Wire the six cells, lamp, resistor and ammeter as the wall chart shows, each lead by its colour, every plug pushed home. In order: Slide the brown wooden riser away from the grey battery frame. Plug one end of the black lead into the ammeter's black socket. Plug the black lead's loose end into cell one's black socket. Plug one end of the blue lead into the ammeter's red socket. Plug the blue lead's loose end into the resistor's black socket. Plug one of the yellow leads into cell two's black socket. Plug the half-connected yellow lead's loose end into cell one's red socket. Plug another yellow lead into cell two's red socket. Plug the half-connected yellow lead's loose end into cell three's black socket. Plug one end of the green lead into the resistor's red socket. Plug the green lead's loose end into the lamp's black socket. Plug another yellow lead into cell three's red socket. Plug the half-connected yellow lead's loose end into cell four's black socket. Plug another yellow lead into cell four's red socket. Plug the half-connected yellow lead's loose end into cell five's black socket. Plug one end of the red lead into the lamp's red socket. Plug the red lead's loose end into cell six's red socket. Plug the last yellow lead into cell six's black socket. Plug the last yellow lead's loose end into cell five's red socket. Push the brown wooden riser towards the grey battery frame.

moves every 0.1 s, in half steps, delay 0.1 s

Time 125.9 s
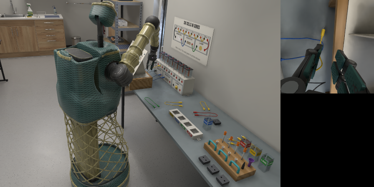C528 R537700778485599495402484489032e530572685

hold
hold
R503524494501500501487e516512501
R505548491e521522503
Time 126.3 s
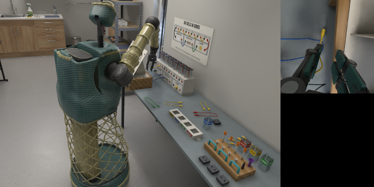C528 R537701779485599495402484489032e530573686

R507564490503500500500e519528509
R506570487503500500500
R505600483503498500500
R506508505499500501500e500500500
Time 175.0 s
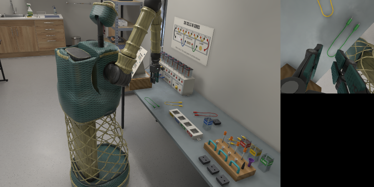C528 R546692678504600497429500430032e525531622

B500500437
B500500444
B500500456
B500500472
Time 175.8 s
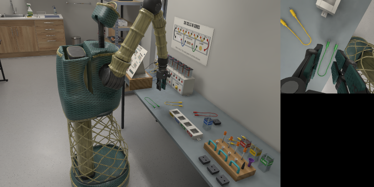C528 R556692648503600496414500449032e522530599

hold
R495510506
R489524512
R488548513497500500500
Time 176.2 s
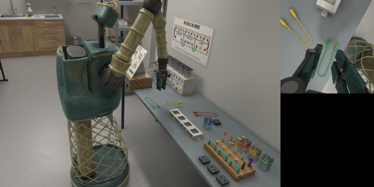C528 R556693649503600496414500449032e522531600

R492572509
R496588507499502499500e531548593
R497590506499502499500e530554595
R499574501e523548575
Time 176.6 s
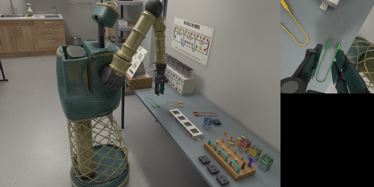C528 R554708651503600494414500449032e527538617

R497550500e517536550
R499524499e507518525
Re500504508
Re499500501
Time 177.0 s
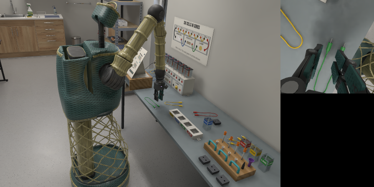C528 R554720651503600494414500450032e531546629

R500500500499500499500e500500500
R500500500
hold
R497502500
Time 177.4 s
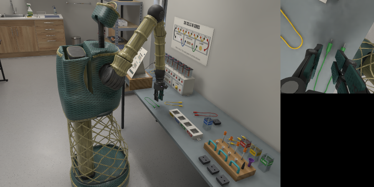C528 R554720651504600493414500450032e531547629

R492522506500502500500
R488544513500504500500
R488552513
R489546509500502500500
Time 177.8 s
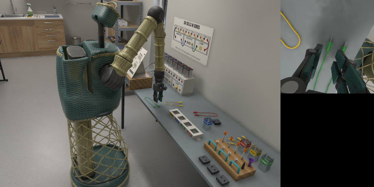C528 R553725652504600493413500451032e532550635

R494540503
R499534501
R500520500
hold
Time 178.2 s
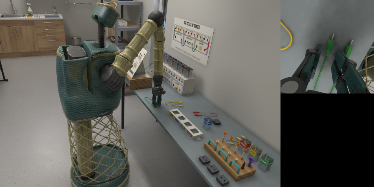C528 R551734654504600493412500452032e534558644

R499506499500500500468
hold
hold
hold
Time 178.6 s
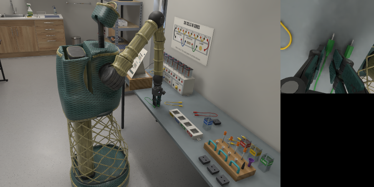C528 R551734654503600494412500452013e535558643

hold
hold
hold
hold
R499472501
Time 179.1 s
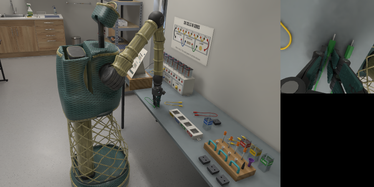C528 R551734654504600494412500452012e534558644

R497436500
R496404499e471424416
R494384500e465414393
R500368500e453412376
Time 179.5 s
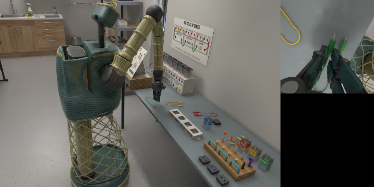C528 R550719654504600494412501452012e529548634

R501358501e447418365
R501352501499496501500e445428361
R503352503499488501500e445442364
R509362505500478500500e459460370
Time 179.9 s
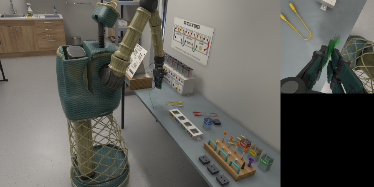C528 R551687654504600494414501450012e517529606

R515372508500466500500
R520388513499450501500
R526406516499436501500e529510402
R529426518500428500500e550522410
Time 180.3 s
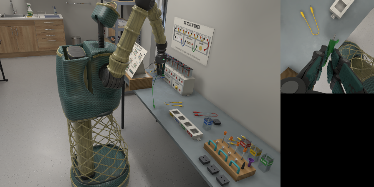C528 R554660656506600495433500426012e511523579

R532440518501422501500e560530422
R532448518500420500500e565536432
R531450520501420499500e565540440
R531450520501420499500e561542448
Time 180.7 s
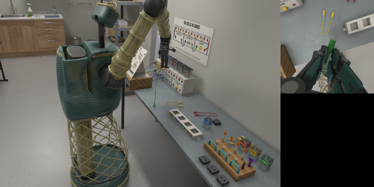C528 R560647660507600499486500401012e523530562

R528452520500422500500e562546456
R528456523500422500500e562546467
R530458527500420500500e561546477
R527464533500420500500e560546490
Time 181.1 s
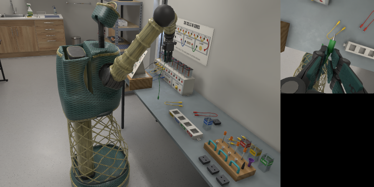C528 R567636665506600503546500411012e537539552

R526472537500420500500e558546502
R522482544501420499500e559544516
R519492550501422499500e558544526
R517506550500430500500e553542534
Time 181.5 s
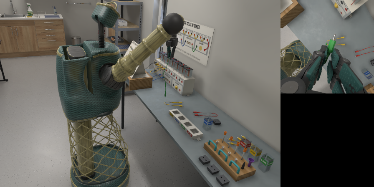C528 R572631674503600506589500454012e550549552

R514518547500442500500e546538536
R509530538501458499500
R506540529501474499500
R500552524
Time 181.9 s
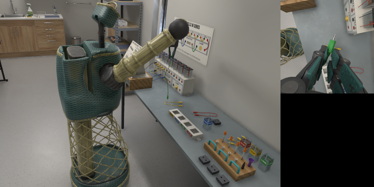C528 R575636683501600506600500492012e560557560

R500558527500504500500
R498560541500516500500e512510549
R494558560500526500500e509506570
R494558578500536500500e500498592
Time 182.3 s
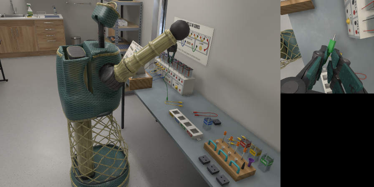C528 R575649691501600506599500487012e563560569

R492558592500542500500e494496608
R492560595501546499500e488500614
R493560594501546499500
R492562592503544500500
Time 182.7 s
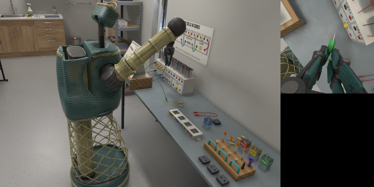C528 R573662711503600505590500456012e562560592

R493568591503544500500e484520613
R494580587501544499500e484530610
R497594578501542499500e485538608
R499608569501538499500e488548603
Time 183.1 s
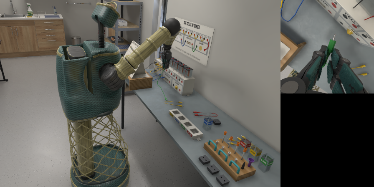C528 R572679730504600504570500429012e559565617

R500616562501536499500e489556598
R500622557501536499500e487564594
R501620552503532497500e487568588
R505606542503526497500e491564573
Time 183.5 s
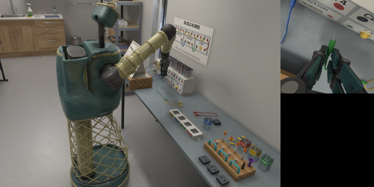C528 R571705744506600503549500413012e557578640

R509586532501520499500e494556554
R512566519e500548535
R513550509501504499500e505536521
R507526504
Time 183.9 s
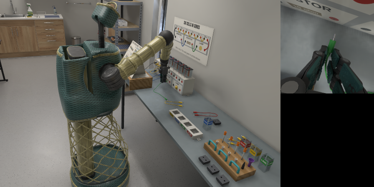C528 R573723750507600502538500408012e555591653

R503508500
hold
hold
hold
hold
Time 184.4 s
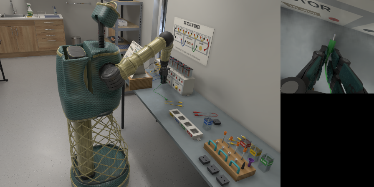C528 R574725750507600503538500407012e556594654

R501498499
hold
hold
hold
R505502510
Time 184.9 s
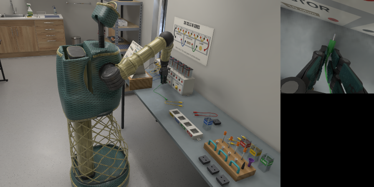C528 R574725750507600503538500407012e556594654

R512502519
R515504519
R513502515
R512500511
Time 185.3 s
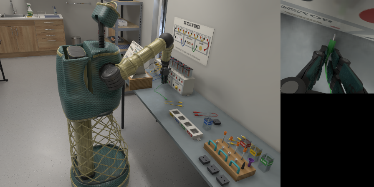C528 R577726753507600503538500407012e556597655

R512500508501500499500
R512500505
R513500504
R516498506
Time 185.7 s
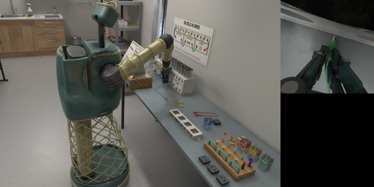C528 R579726755507600503538500408012e557599656

R520498508
R523498507
R524498506
R524500506
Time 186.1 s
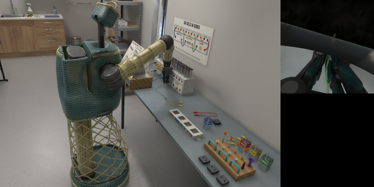C528 R581726756506600502538500408012e558601656

R520500505
R510498501
R503498500
hold
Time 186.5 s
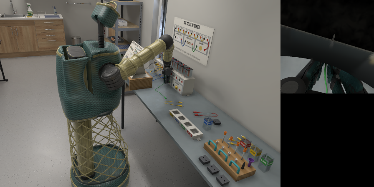C528 R582726756508600504538501408012e557600657

hold
R501498499
Re506508497
hold
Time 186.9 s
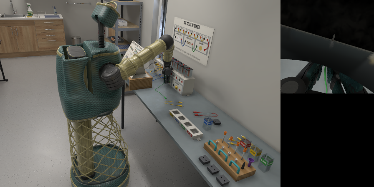C528 R582726756508600505538501408012e557600656

R503498500
hold
hold
hold
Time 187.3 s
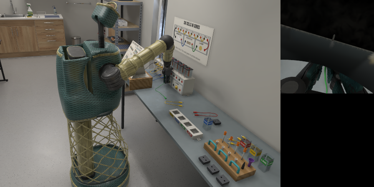C528 R582726756508600505538501408012e558601656

hold
hold
hold
hold
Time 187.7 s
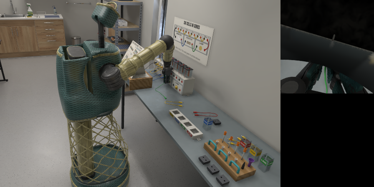C528 R582726756509600505538501408012e558601656

hold
hold
hold
hold
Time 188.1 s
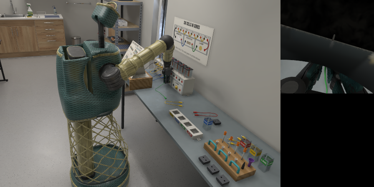C528 R582726756508600505538501408012e558601656

hold
hold
hold
hold
